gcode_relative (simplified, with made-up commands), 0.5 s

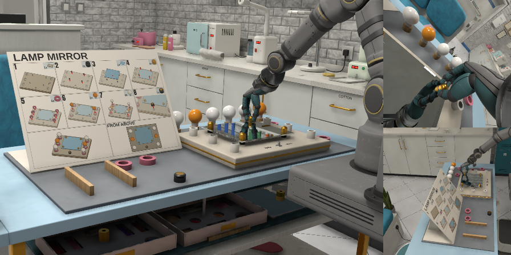R 555 -30 911, 0 0 -100, 100 -6 0, 12, tips 12 24 104, 21 48 106, 5 50 105. Base. Camera -549 951 1234, 80 -55 -24, -56 -83 4

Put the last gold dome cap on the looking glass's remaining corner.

G91 G1 X1.2 Y-0.5 Z17.2 A0.0 B0.0 C0.0 S26.2
M100 (thumb) -0.3 -2.5 0.1
M100 (index) -0.7 11.2 0.0
M100 (middle) 1.0 8.8 0.2
